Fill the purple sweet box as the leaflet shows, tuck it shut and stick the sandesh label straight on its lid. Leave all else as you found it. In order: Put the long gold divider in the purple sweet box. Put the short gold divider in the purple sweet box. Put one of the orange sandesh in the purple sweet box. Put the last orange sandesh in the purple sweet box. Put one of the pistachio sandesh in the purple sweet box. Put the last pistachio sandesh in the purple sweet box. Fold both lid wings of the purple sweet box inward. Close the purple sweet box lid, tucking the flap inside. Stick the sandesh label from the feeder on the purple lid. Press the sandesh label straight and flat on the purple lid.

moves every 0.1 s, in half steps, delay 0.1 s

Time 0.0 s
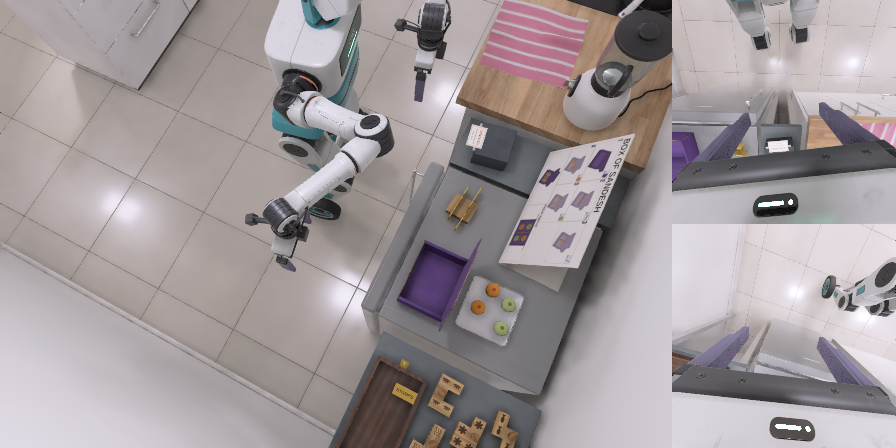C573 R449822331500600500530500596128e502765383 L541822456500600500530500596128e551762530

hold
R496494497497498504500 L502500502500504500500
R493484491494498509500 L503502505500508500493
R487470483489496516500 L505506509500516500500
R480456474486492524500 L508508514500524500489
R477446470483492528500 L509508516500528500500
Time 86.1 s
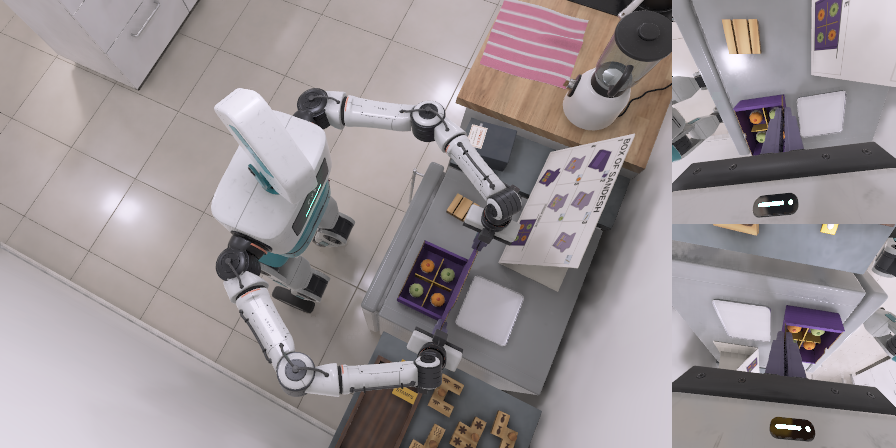C573 R546852280524584548411500545003e454787246 L572843332494599488589500455002e538789403

hold
hold
R498500500500510500500e490486496 L498500502500492500500
R496500501500520500500 L496500501500482500500
R493500503500528500500 L493500503500472500500
R493500505500532502500 L491500503500466502500
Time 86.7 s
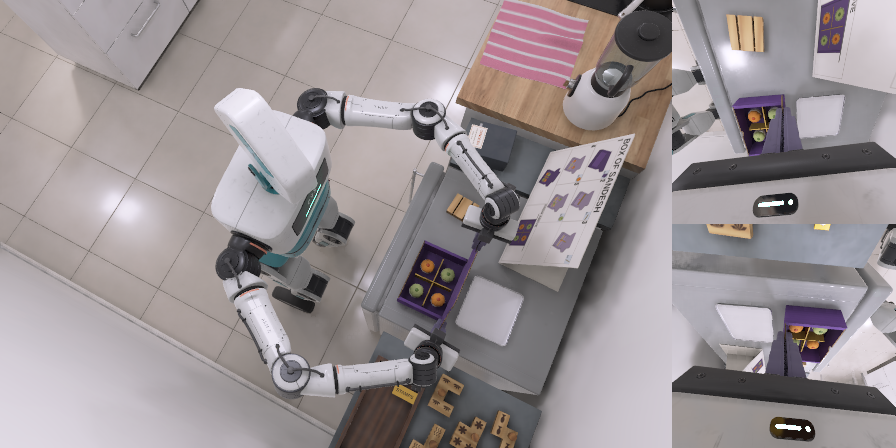C573 R545852280529584545416500554002e452785245 L572843332495599487593500463002e538789405

R493500507500534502500 L491500503500464502500
R493502507500536502500 L489500502500464500500e503494517
R493502507500536500500 L489500502500464500500e501490518
R492502509500536502500 L490500500500464500500
R492502509500536502500 L490500500500464500500
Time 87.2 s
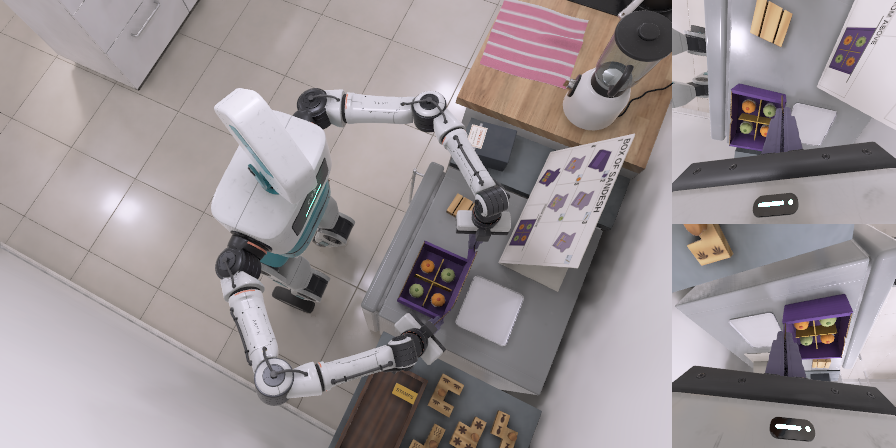C573 R543852282543584532439501579002e444779242 L569843333500599486600499496002e539788410

R494502509500534502500e497470508 L490500500500464502500
R494502509500534502500e501480506 L490500498500464502500
R494502509500536502500e503484507 L490500498500464500500
R496502510500536502500e507488507 L490500498498464500500
R496502511500536502500e513492508 L490500496498464500500
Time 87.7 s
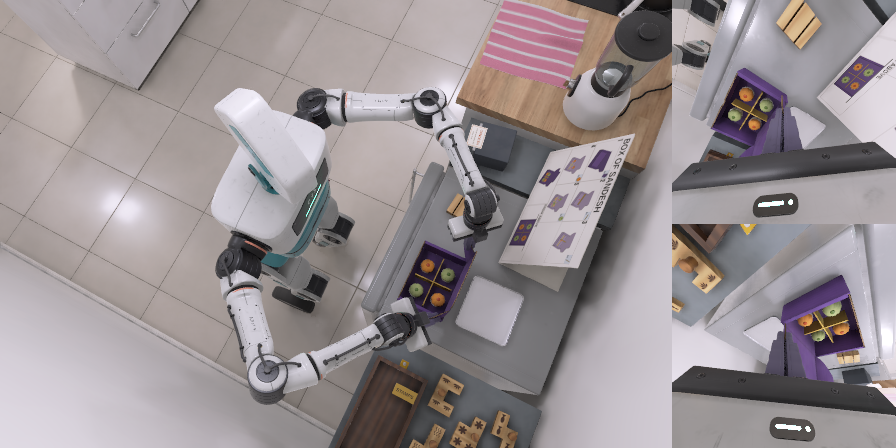C573 R542852284552584516469501595002e441772244 L566843333506599486595499530002e539787412

R496502510500536502500e519498509 L490500496500464500500
R498502510500536502500e523500510 L490500496498464500500
R498502510500536500500 L490500496498464500500
R498504512500536500500 L489500496498464498500
R498504512500536498500 L489502496496464497500
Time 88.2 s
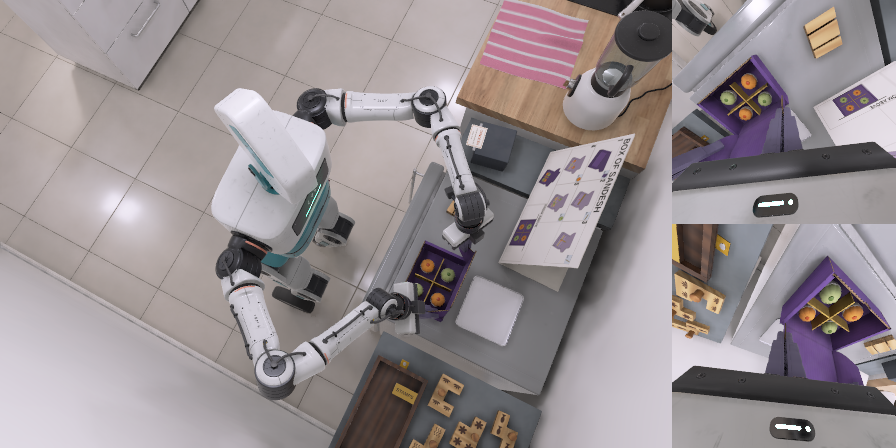C573 R541853287556583497503501600002e446771246 L564843332511599488579499561002e539786412

R498504512498534498500 L489502494495466495500
R498504512499534496500 L489502496495466495500
R498506512499534494500 L487504496493466493500
R498508512498532489500 L484504497490468490500
R496508511496528487500e540500529 L484506499488472488500
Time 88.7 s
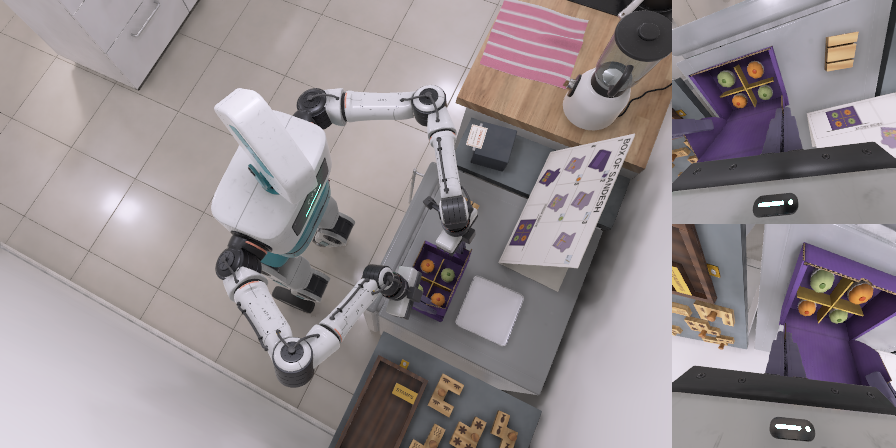C573 R541853290558578477536501593002e456769253 L560843331521597488555499584002e539785413

R494510509494520485500e534502526 L484508501488480486500
R493510507495514483500 L485508504487486483500
R493510507495510483500 L485510504489490484500e501494520
R493510507493508485500 L485510504489492484500
R493510507493504485500 L487510506489494484500
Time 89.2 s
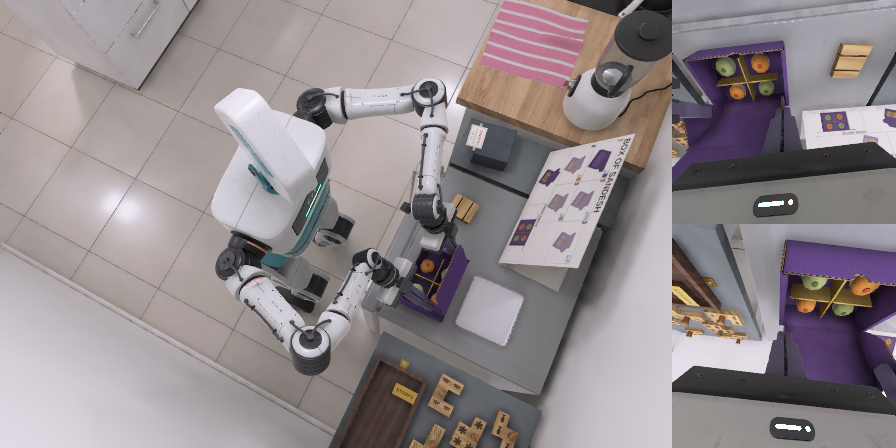C573 R539855292566565463550498587002e465772259 L556846331538591482541501591002e539785418

R493512505493502485500 L487512506491498482500
R493512505491500484500 L487512506491500482500
R491512505491500484500 L489512506491500482500
R493512503491500484500 L489514506491502482500
R493512503491500484500e519548507 L489514506491502482500
